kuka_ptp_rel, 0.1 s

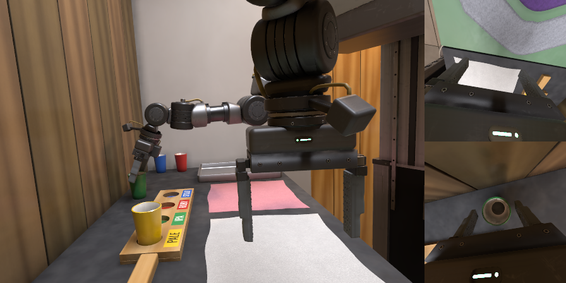R joints 21 8 11 75 5 -74 6, 610 -427 77, 37 -16 -91, -40 -92 0, 82. L joints 73 24 -103 90 -70 -15 40, 493 182 124, 0 0 -100, 90 -44 0, 110. Torso joints 931. Base. Camera 691 404 266, -39 -91 -12, -92 40 -7

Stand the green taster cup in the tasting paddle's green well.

R: PTP_REL {A1 0.67, A2 0.06, A3 0.12, A4 -2.56, A5 -0.18, A6 1.90, A7 0.01}
